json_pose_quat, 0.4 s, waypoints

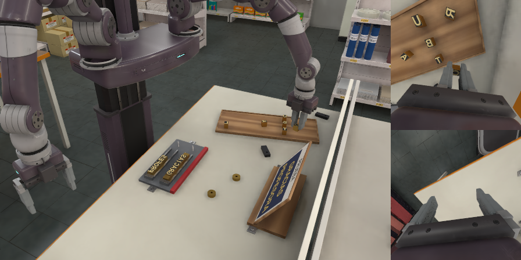R 294 -520 173, -1 1 -100, 0 100 1, 94. L 519 308 73, 0 1 -100, 100 -2 0, 19. Base. Camera 945 -686 751, -57 59 -57, 73 69 -2
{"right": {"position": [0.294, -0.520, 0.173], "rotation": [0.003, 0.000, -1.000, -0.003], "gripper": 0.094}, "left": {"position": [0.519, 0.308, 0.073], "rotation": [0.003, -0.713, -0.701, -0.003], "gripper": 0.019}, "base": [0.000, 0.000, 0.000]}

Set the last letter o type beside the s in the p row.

{"right": {"position": [0.293, -0.521, 0.173]}, "left": {"position": [0.436, 0.185, 0.074], "rotation": [0.005, -0.681, -0.732, 0.002], "gripper": 0.000}}
